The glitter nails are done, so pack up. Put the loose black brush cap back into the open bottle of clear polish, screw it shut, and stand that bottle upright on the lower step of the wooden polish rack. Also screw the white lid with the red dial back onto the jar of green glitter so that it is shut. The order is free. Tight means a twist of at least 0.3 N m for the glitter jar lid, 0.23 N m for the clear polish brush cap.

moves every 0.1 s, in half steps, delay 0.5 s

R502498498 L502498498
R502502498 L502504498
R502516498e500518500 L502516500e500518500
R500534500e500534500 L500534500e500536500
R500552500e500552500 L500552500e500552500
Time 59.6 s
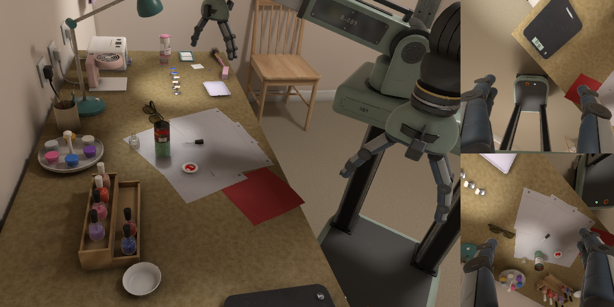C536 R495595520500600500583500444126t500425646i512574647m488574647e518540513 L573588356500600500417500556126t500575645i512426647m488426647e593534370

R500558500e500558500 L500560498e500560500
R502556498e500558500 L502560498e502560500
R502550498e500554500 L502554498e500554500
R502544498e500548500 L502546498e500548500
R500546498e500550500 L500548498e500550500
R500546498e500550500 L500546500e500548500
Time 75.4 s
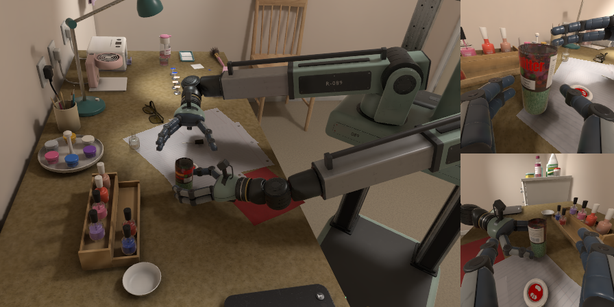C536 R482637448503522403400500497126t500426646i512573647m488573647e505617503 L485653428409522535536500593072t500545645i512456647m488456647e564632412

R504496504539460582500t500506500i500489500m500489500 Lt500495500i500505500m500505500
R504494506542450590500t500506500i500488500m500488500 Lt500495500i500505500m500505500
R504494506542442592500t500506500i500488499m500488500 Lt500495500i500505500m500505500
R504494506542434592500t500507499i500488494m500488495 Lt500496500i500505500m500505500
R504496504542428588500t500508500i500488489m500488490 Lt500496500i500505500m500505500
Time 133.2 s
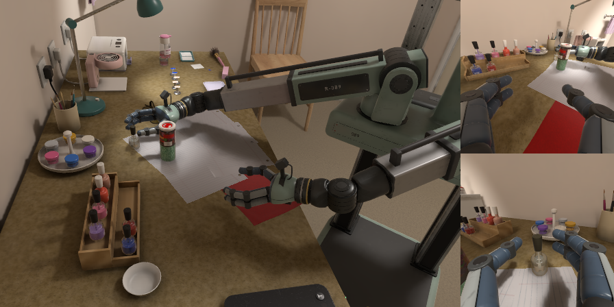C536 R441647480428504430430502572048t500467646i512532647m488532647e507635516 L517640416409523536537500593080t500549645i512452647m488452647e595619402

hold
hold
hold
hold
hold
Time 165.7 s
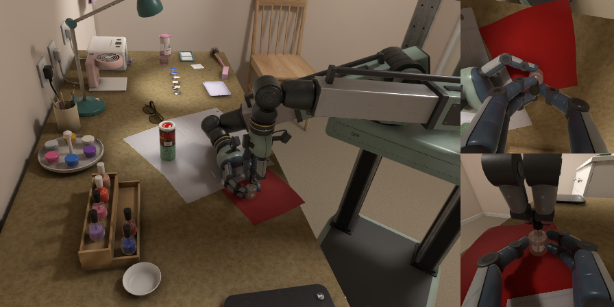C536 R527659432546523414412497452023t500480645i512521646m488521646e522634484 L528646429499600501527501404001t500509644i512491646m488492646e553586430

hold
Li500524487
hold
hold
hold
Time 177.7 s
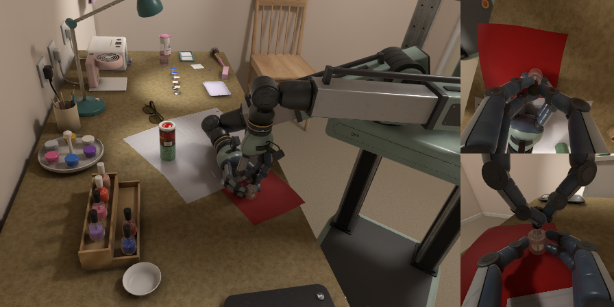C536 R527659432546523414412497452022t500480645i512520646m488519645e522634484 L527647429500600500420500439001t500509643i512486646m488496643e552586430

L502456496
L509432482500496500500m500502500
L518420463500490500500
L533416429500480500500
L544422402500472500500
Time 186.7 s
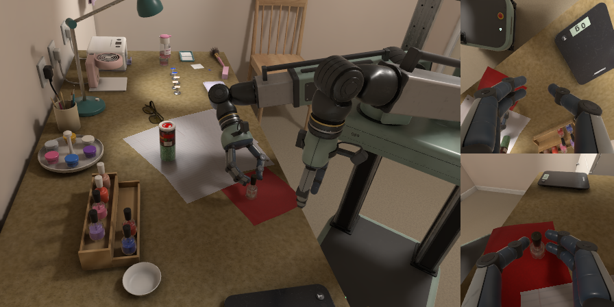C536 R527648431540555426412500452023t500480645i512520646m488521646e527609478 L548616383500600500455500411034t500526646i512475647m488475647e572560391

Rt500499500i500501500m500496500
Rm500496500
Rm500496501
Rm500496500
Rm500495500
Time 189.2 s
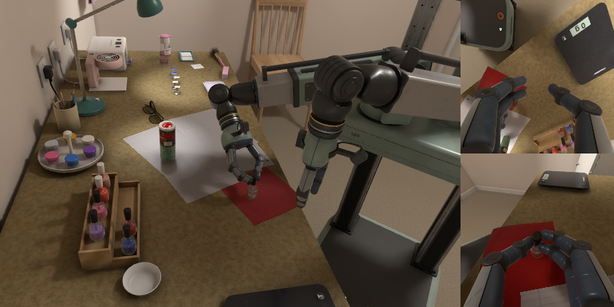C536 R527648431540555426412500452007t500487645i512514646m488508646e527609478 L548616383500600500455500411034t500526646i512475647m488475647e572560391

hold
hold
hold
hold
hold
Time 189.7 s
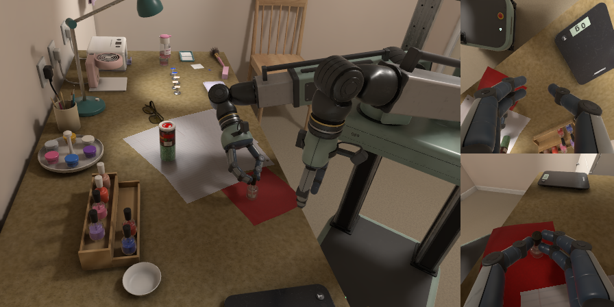C536 R527648431540555426412500452007t500487645i512514646m488508646e527609478 L548616383500600500455500411034t500526646i512475647m488475647e572560391

hold
hold
hold
hold
hold
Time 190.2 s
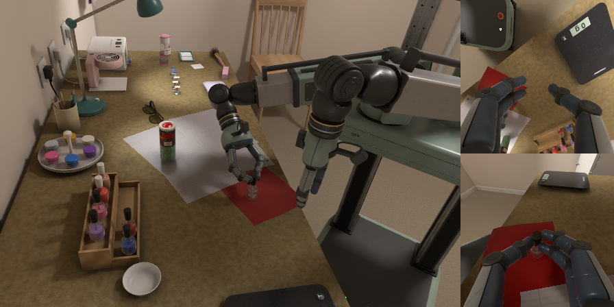C536 R527648431540555426412500452007t500487645i512514646m488508646e527609478 L548616383500600500455500411034t500526646i512475647m488475647e572560391

hold
hold
hold
hold
hold
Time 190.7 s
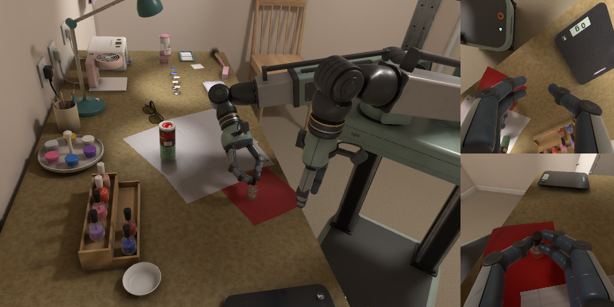C536 R527648431540555426412500452007t500487645i512514646m488508646e527609478 L548616383500600500455500411034t500526646i512475647m488475647e572560391

hold
hold
hold
hold
hold
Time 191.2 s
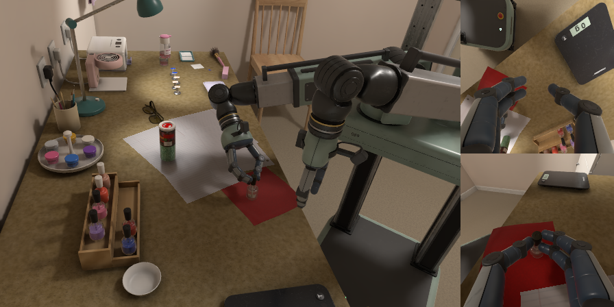C536 R527648431540555426412500452007t500487645i512514646m488508646e527609478 L548616383500600500455500411034t500526646i512475647m488475647e572560391

hold
hold
hold
hold
hold
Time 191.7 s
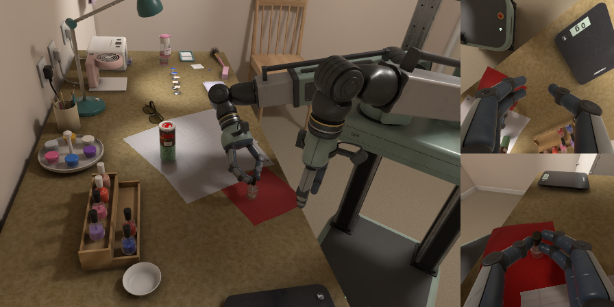C536 R527648431540555426412500452007t500487645i512514646m488508646e527609478 L548616383500600500455500411034t500526646i512475647m488475647e572560391

hold
hold
hold
hold
hold
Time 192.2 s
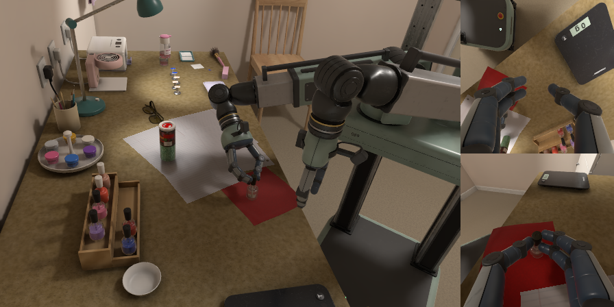C536 R527648431540555426412500452007t500487645i512514646m488508646e527609478 L548616383500600500455500411034t500526646i512475647m488475647e572560391

Rt500509497i500491497m500493498
hold
hold
hold
hold
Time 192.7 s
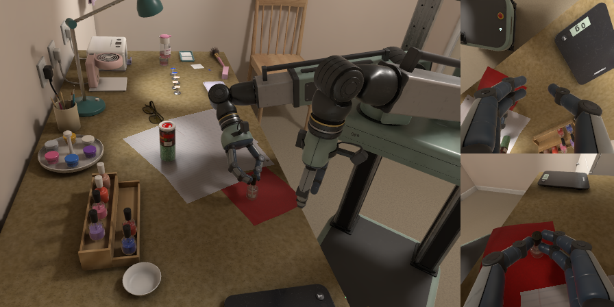C536 R527648431540555426412500452007t500487645i512514646m488508646e527609478 L548616383500600500455500411034t500526646i512475647m488475647e572560391

hold
hold
hold
hold
hold
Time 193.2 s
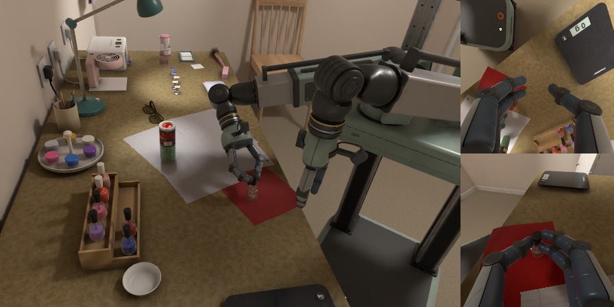C536 R527648431540555426412500452007t500487645i512514646m488508647e527609478 L548616383500600500455500411034t500526646i512475647m488475647e572560391

hold
hold
hold
hold
hold
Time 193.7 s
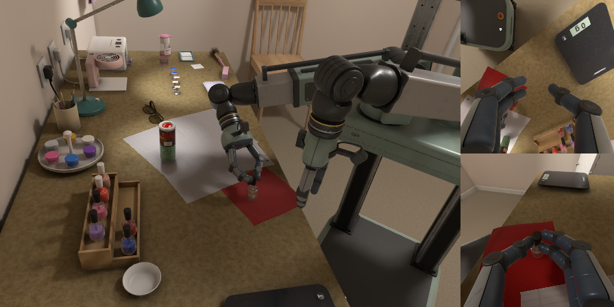C536 R527648431540555426412500452007t500487645i512514646m488508647e527609478 L548616383500600500455500411034t500526646i512475647m488475647e572560391

hold
hold
hold
hold
Rt500505498i500495498m500496498
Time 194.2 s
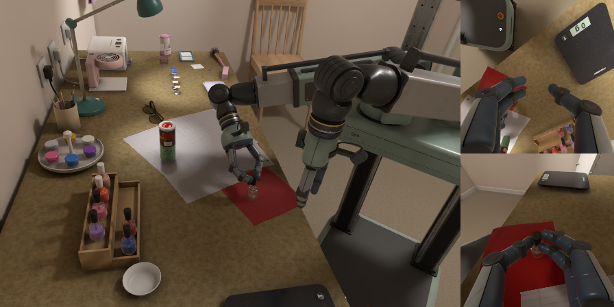C536 R527648431540555426412500452007t500487645i512514646m488508647e527609478 L548616383500600500455500411034t500526646i512475647m488475647e572560391

Rt500501500i500499500m500499500
Rt500498500i500502500m500502500
Rt500496500i500504500m500504500
Rt500492500i500509500m500513500
Rt500492500
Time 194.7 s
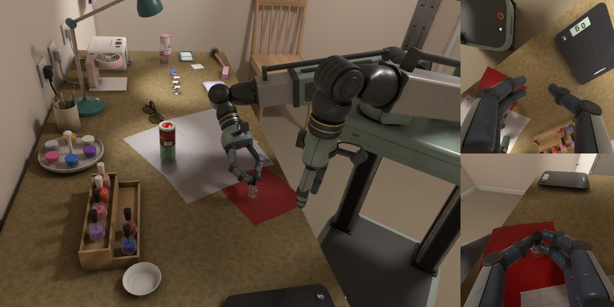C536 R527648431540555426412500452007t500487645i512514646m488508647e527609478 L548616383500600500455500411034t500526646i512475647m488475647e572560391

Rt500496500i500503500m500509500
hold
Ri500499500
hold
R502498496
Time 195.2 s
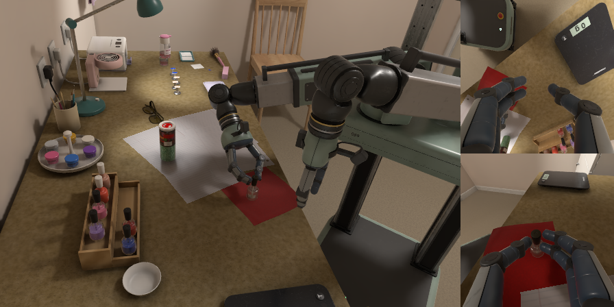C536 R527648431540555426412500452016t500482646i512518646m488512647e527609478 L548616383500600500455500411034t500526646i512475647m488475647e572560391

R506498492
R506498488
hold
hold
hold
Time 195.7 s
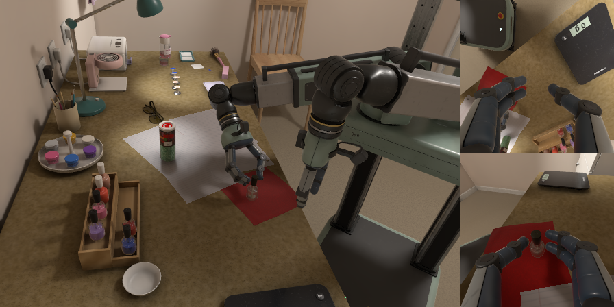C536 R527648431540555426412500452026t500478646i512521646m488521647e527609478 L548616383500600500455500411034t500526646i512475647m488475647e572560391

hold
hold
hold
hold
hold
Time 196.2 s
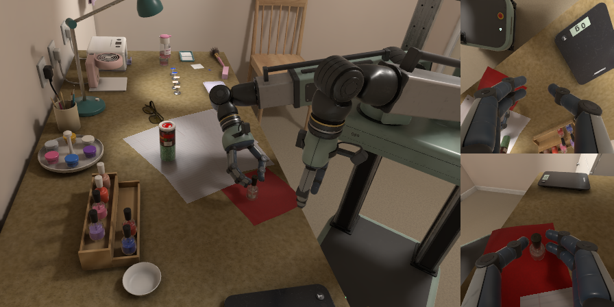C536 R528648430540555426412500452026t500478646i512521646m488521647e528609477 L548616383500600500455500411034t500526646i512475647m488475647e572560391

hold
hold
hold
hold
hold
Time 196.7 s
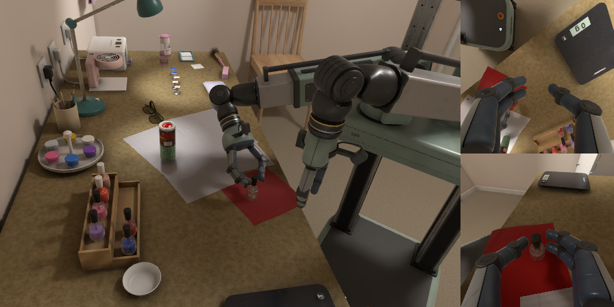C536 R528648430540555426412500452026t500478646i512521646m488521647e528609477 L548616383500600500455500411034t500526646i512475647m488475647e572560391

hold
hold
hold
hold
Rt500506500i500495500m500495500
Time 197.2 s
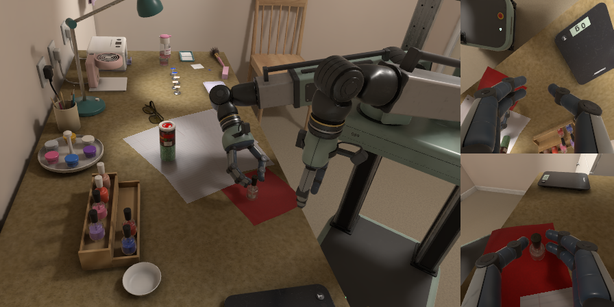C536 R528648430540555426412500452026t500478646i512521646m488521647e528609477 L548616383500600500455500411034t500526646i512475647m488475647e572560391

hold
Ri500495500m500495500
Rt500506500i500495500m500494500
Rt500505500i500495500m500495500
Rt500506500i500495500m500494500
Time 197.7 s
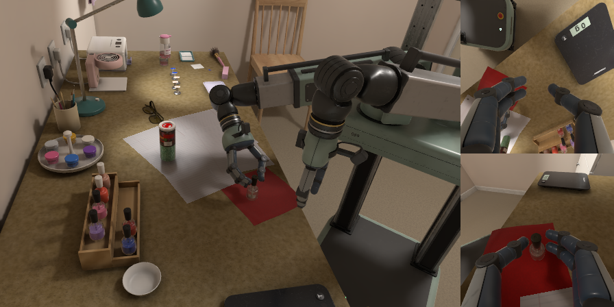C536 R528648430540555426412500452026t500478646i512521646m488521647e528609477 L548616383500600500455500411034t500526646i512475647m488475647e572560391

Rt500500499i500500499m500494500
Rt500506497i500496498m500496498
Rt500511495i500492497m500493497
Rt500517493i500488496m500490495
Rm500489495
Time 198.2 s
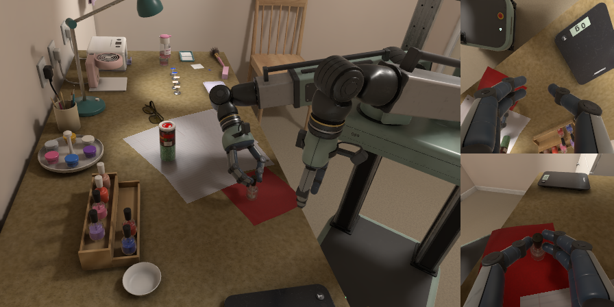C536 R528648430540555426412500452012t500486646i512515647m488514647e528609477 L548616383500600500455500411034t500526646i512475647m488475647e572560391

hold
Ri500488495
hold
hold
hold
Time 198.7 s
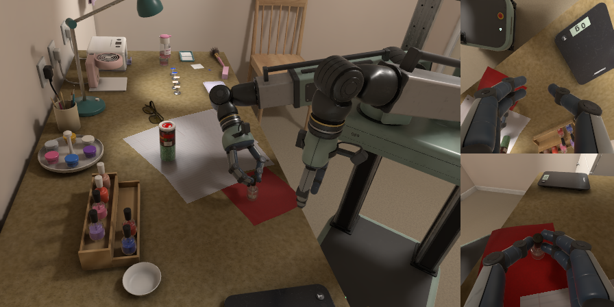C536 R528648430540555426412500452008t500488645i512514646m488512647e528609477 L548616383500600500455500411034t500526646i512475647m488475647e572560391

hold
hold
hold
hold
hold
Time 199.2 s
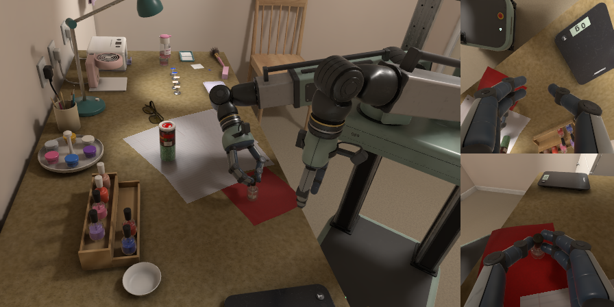C536 R528648430540555426412500452008t500488645i512514646m488512646e528609477 L548616383500600500455500411034t500526646i512475647m488475647e572560391

hold
hold
hold
hold
hold
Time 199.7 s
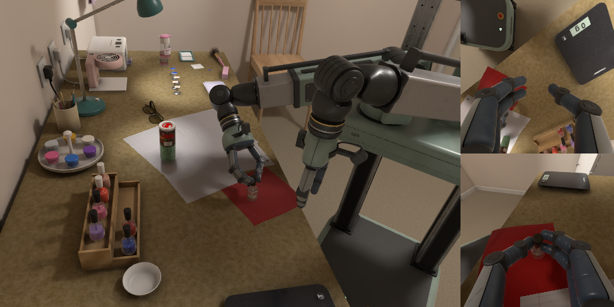C536 R528648430540555426412500452008t500488645i512514646m488512646e528609477 L548616383500600500455500411034t500526646i512475647m488475647e572560391

hold
hold
R502476500
R498454498500504500500
R478434495500520500500
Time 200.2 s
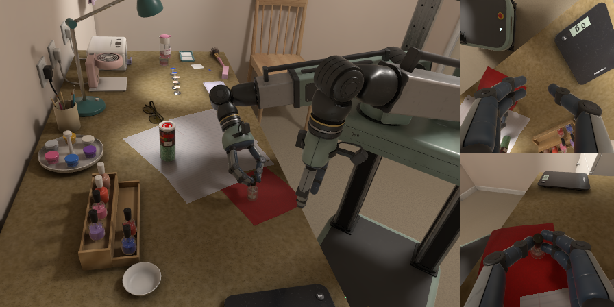C536 R528648430540555426412500452008t500488645i512514646m488512646e528609477 L548616383500600500455500411034t500526646i512475647m488475647e572560391

R454430490500540500500
R427442485500562500500
R411460480500578500500
R401476478500588500500
R397486476498590500500
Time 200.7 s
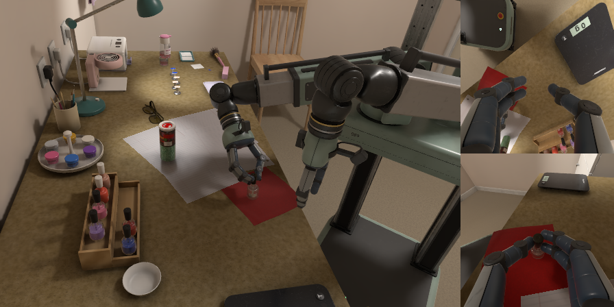C536 R528645430540555426412500452008t500488645i512513646m488512646e528607477 L548616383500600500455500411034t500526646i512475647m488475647e572560391

R395490476498592500500
R395494474500592500500
R393494474500592502500
R397494474500590502500
R411492476500578502500
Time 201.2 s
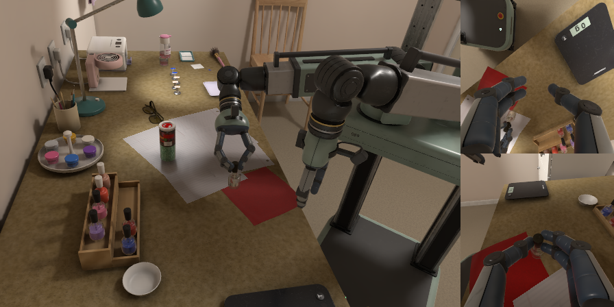C536 R513635427507555417400500492008t500488645i512513646m488512646e534598479 L548616383500600500455500411034t500526646i512475647m488475647e572560391

R429492479500564502500
R441492482500554502500
R447496484500548502500
R447496484500546502500
R449496482500546502500
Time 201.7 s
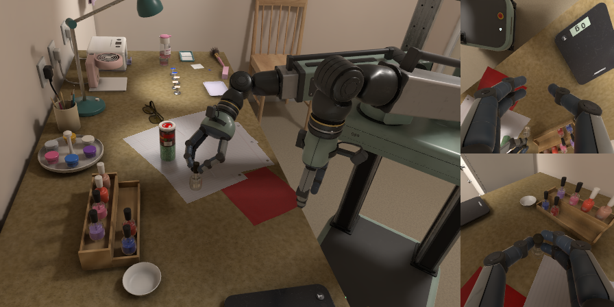C536 R490634422457556429415501553008t500488645i512513646m488512646e541597469 L548616383500600500455500411034t500526646i512475647m488475647e572560391

R449494482500546502500
R449494482500544502500
R451494484500542502500
R453496486500540502500
R456496488500538502500
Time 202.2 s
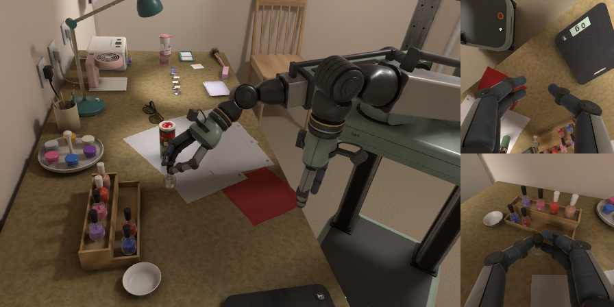C536 R475633419432556452443501582008t500488645i512513646m488512646e541597456 L548616383500600500455500411034t500526646i512475647m488475647e572560391

R456498488500536502500
R453500486500540500500
R451506486500542500500
R460514488500534502500
R474522493500522502500
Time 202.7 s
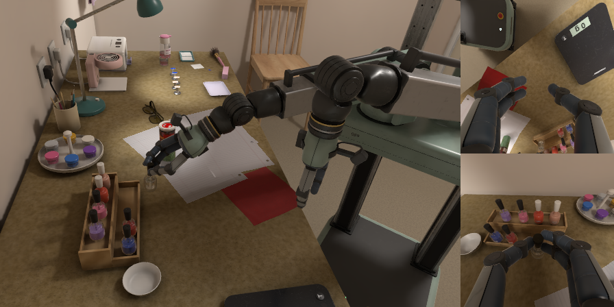C536 R465633416421555475470500595008t500488645i512513646m488512646e536597442 L548616383500600500455500411034t500526646i512475647m488475647e572560391

R490520496
hold
hold
hold
R500498500
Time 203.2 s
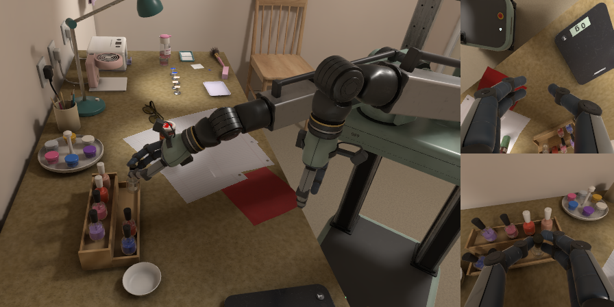C536 R455634414417555497496500600008t500488645i512513646m488512646e527598428 L548616383500600500455500411034t500526646i512475647m488475647e572560391

hold
hold
hold
hold
hold
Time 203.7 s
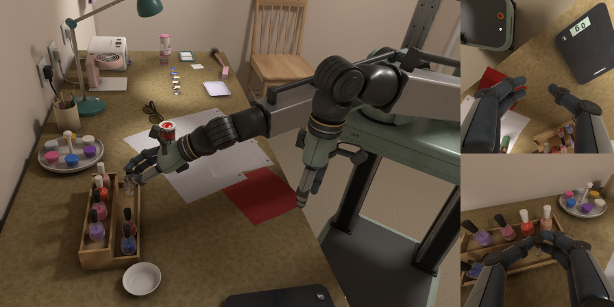C536 R453637413416555500501500600008t500488645i512513646m488512646e526601426 L548616383500600500455500411034t500526646i512475647m488475647e572560391

hold
hold
hold
hold
hold
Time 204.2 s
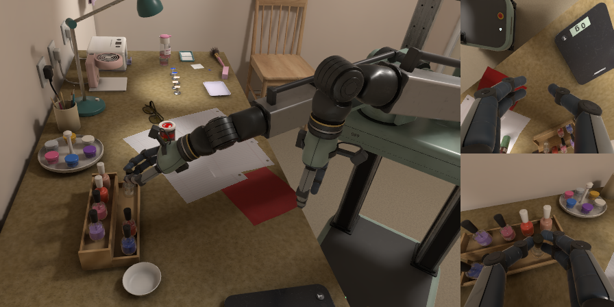C536 R453637413416555500500500600008t500488645i512513646m488512646e526601426 L548616383500600500455500411034t500526646i512475647m488475647e572560391

hold
hold
hold
hold
hold
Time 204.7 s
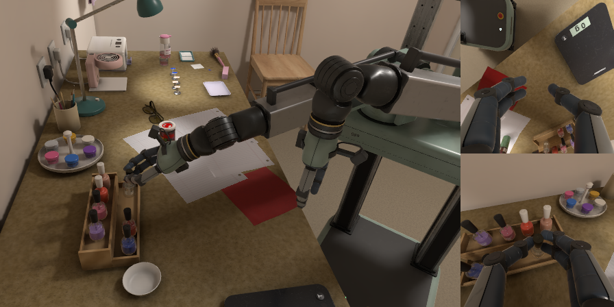C536 R453637413416555500500500600008t500488645i512513646m488512646e526601426 L548616383500600500455500411034t500526646i512475647m488475647e572560391

hold
hold
hold
hold
hold
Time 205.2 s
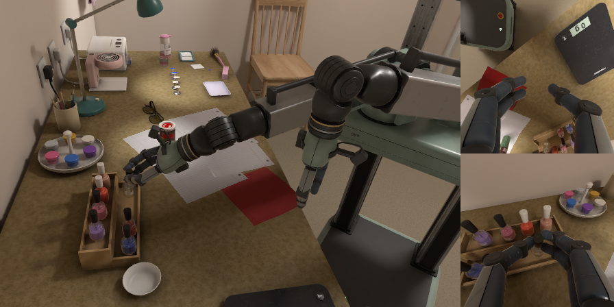C536 R453637413416555500500500600008t500488645i512513646m488512646e526601426 L548616383500600500455500411034t500526646i512475647m488475647e572560391

hold
hold
hold
hold
hold
